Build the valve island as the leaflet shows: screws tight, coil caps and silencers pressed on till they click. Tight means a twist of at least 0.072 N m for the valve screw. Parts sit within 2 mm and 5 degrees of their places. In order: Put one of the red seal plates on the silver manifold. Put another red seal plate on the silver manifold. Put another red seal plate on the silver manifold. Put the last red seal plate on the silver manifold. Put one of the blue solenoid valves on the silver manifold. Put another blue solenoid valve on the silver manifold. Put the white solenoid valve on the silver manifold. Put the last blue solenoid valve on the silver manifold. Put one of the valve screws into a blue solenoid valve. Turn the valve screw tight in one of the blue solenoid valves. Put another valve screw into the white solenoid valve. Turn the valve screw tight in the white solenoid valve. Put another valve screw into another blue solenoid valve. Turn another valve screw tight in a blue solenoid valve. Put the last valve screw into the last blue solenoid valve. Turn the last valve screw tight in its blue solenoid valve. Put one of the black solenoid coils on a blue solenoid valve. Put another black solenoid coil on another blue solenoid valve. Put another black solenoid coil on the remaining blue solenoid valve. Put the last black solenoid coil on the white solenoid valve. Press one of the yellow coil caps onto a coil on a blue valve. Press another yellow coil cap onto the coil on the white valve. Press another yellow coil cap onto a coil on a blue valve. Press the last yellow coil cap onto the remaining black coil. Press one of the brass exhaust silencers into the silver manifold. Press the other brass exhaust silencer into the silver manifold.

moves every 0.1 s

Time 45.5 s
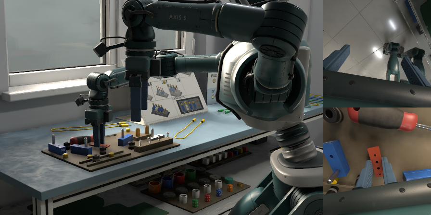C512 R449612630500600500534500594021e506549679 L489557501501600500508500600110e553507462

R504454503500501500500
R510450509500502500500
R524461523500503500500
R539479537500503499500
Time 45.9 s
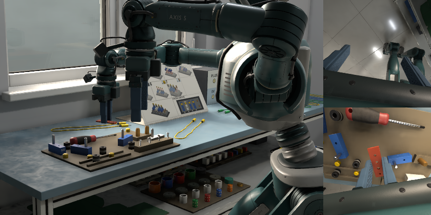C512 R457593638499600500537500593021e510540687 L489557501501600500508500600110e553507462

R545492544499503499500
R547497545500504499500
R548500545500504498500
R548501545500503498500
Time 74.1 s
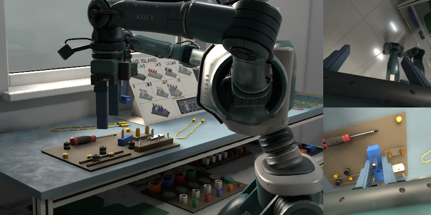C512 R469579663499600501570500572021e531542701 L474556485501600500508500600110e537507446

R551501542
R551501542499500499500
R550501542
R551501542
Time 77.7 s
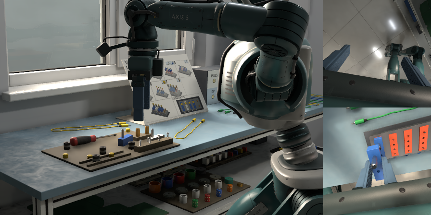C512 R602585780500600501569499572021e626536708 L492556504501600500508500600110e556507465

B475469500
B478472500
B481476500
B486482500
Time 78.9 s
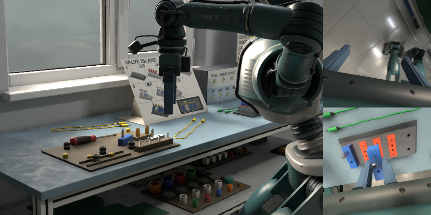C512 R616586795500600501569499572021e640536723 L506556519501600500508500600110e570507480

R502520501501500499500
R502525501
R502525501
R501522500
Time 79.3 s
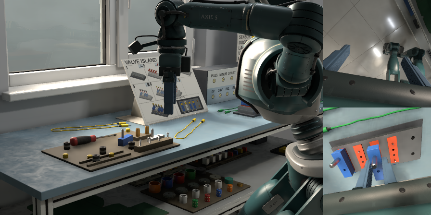C512 R617597795501600502569498572021e640539723 L507556519501600500508500600110e570507480

R500516500
R500508500
R500502500
R500500500
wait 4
R500499499
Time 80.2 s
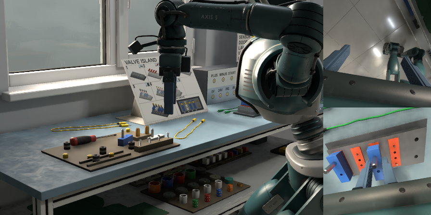C512 R617600795501600502569498572021e640541723 L507556519501600500508500600110e570507480

hold
hold
hold
R500501500
R500503500
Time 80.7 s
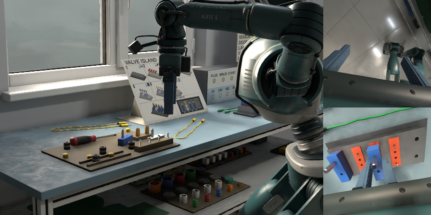C512 R617600795501600502569498572021e641541723 L507556519501600500508500600110e570507480

R500504501
R500504501
R500504500
R500503500
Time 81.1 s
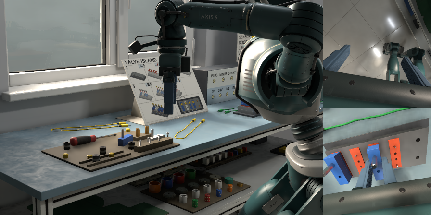C512 R617602795501600502569498572021e640541723 L507556519501600500508500600110e570507480

R500503500
R500505499
hold
R500501499
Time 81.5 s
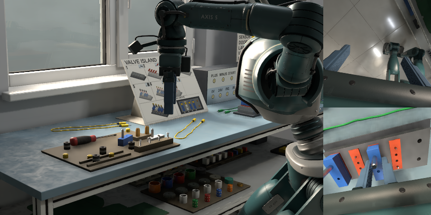C512 R617604795501600502569498572021e640542723 L507557519501600500508500600110e570507480

hold
hold
R500500500500500500500
hold
hold
hold
R500500500500500500511
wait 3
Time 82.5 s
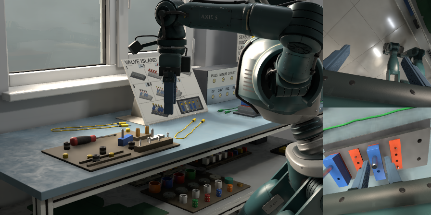C512 R617604795501600502569498572032e640542723 L507556519501600500508500600110e570507480

R500495500
R500481500
R498467497
R492456490
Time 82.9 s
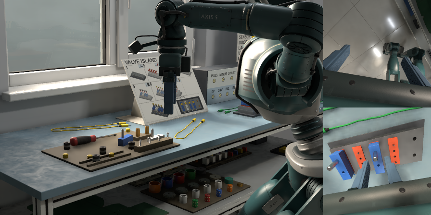C512 R617596795501600502569498572032e641538722 L507556519501600500508500600110e570507480

R483457481499499500505e507485493
R470472467e511494490
R460486457499500500510
R456494452
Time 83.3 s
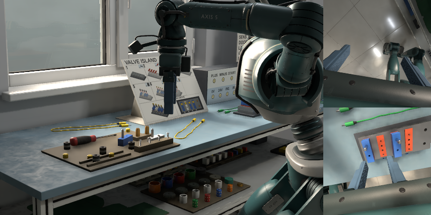C512 R607583784501600502569497573041e646534718 L507556519501600500508500600110e570507480

R455499451499499500506
R455500452e502501498
R455500452499500501505e498505503
R455500452499500501500
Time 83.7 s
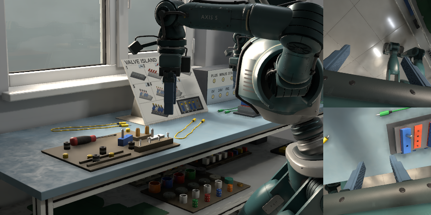C512 R585581760502600502568497573054e647533717 L507556519501600500508500600110e570507480

R455501452499499501506
R454501451
R455500451499500500506e476502521
R455500451499500500500e468505525
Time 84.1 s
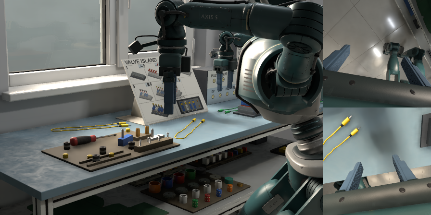C512 R566582738501600502568497573066e639533723 L507556519501600500508500600110e570507480

R455500451499499501505e462504526
R456500450e455506527
R457500450499499500506
R457500450
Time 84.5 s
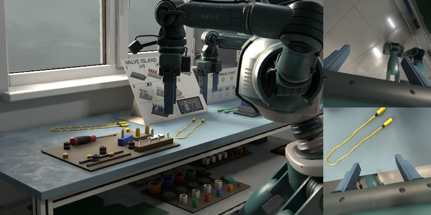C512 R547582716501600502567498574077e619535735 L507556519501600500508500600110e570506480

R458500450499500500505
R460500450
R460500449500499501500
R460500448
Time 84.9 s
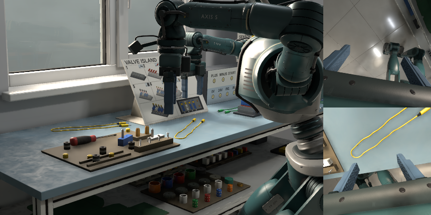C512 R529582693500600501566499575082e586541740 L507556519501600500508500600110e570507480

R461500448
R461500448
R461501448e433505470
R462503448e440496465
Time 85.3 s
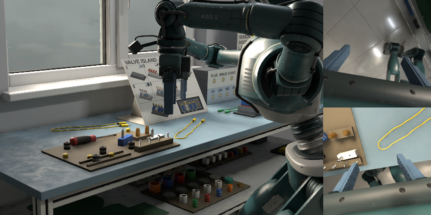C512 R514582673500600501566499575082e553546729 L506556519501600500508500600110e570507480

R463509451500499501500e450497465
R467520457e461505467
R475530467
R487533484
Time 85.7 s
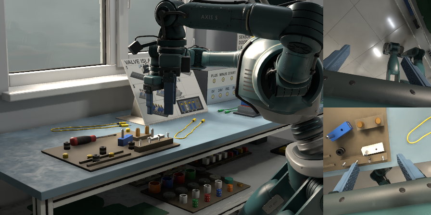C512 R498590650500600501566499575082e535548715 L506557519501600500508500600110e570507480

R497528497
R500515501
hold
hold
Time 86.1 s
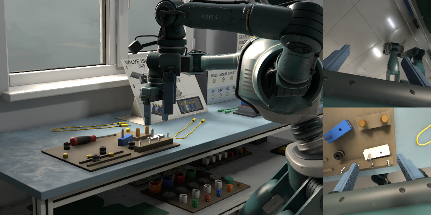C512 R498597649500600500566500575082e535551714 L507556519501600500508500600110e570507480

hold
hold
R500511500500499500500
R499523500
R499530500499499500500
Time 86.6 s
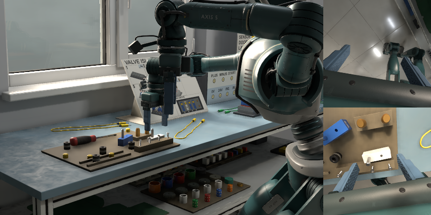C512 R497604649500600500565500576082e535553714 L507556519501600500508500600110e570507480

R499531500
R500525500
R500516500
R500508500
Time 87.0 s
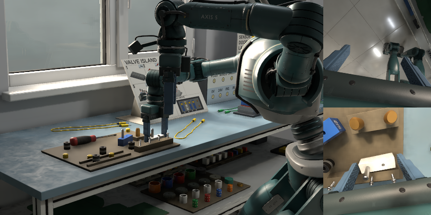C512 R497613649500600499565501576082e536558714 L507556519501600500508500600110e570507480

R500502500
hold
R500499500500500500460
R500499500500500500460
R500500500500500500460
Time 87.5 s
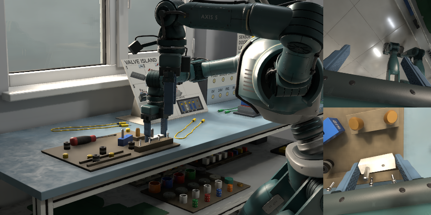C512 R497613649500600499565501576075e536558714 L507556519501600500508500600110e570507480

R500500500500500500460
R500500500500500500490
R500500500500500500490
R500500500500500500490
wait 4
R500485500
R500468500
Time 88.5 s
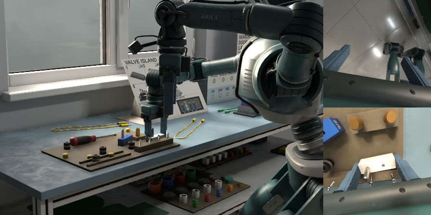C512 R497613649500600499565501576070e536557714 L506556519501600500508500600110e570507480

R500454499
R501449501500501500500
R508453510500506500500
R517461521500511500500e516480519
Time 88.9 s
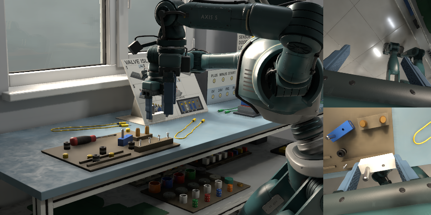C512 R499590651499600499568501574070e536549716 L506557519501600500508500600110e570507480

R525476533500513499500
R530488540500513499500
R533495544500514499500
R534499544500514499500
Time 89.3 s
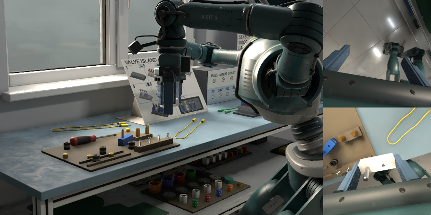C512 R511583668499600499581501558070e552545729 L506556519501600500508500600110e570507480

R533501544500514499500
R533501544500514499500
R534500544500514499500
R534500544501514500500
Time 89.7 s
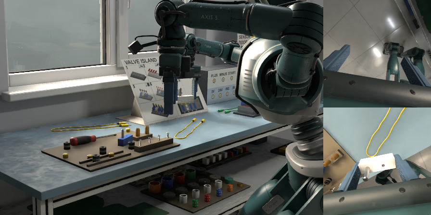C512 R524583685500600499591501542070e579543739 L506556519501600500508500600110e570507480

R534500544501513500500
R534500543500513499500
R534500542500514499500
R535500543500514500500e561493486
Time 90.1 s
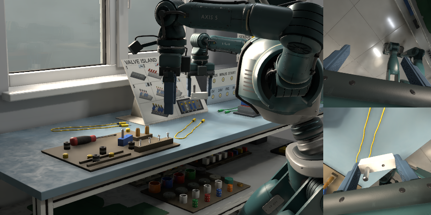C512 R539583704500600500597500522070e608538738 L507556519501600500508500600110e570507480

R535500542501514500500
R535500542501514500500
R536500541500514499500
R537500542500514499500
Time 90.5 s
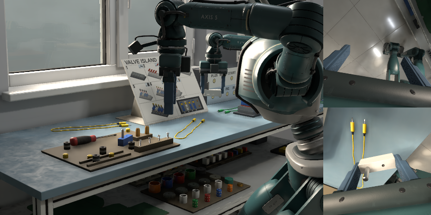C512 R554583723500600500600500501070e631535729 L506557519501600500508500600110e570507480

R537500541501513500500e532499478
R536500541501514500500e527501480
R536500541500514500500e520499483
R536501540500513499500e516499486
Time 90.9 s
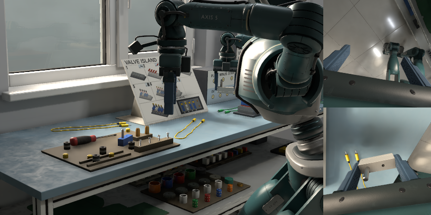C512 R570583742500600500598500479070e643535720 L507557519501600500508500600110e570507480

R537500541501514499500e513499488
R537500540501514499500e508499492
R537500541501514500500e505500495
R536500540501513500500e502500498
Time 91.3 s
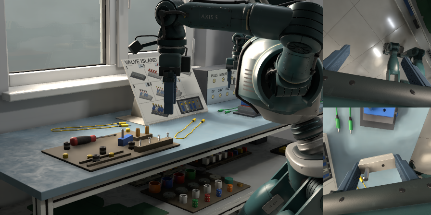C512 R588583763501600500590500457070e647535717 L507556519501600500508500600110e570507480

R536502540501513500500
R535504540501514499500
R534509540501514499500
R531517536501513500500
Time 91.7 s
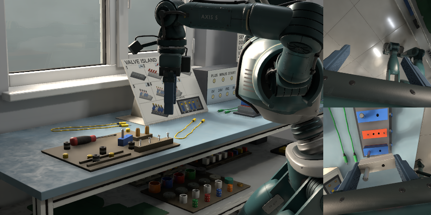C512 R604585781501600500579499439070e645534718 L507557519501600500508500600110e570507480

R519528523501510500500e494512507
R507534510501506499500e497515504
R500528503
R499517500
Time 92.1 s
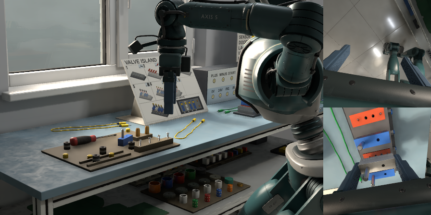C512 R610597787501600501572500431070e644539720 L507556519501600500508500600110e570507480

R499507499500500500500
hold
hold
hold
R500501501
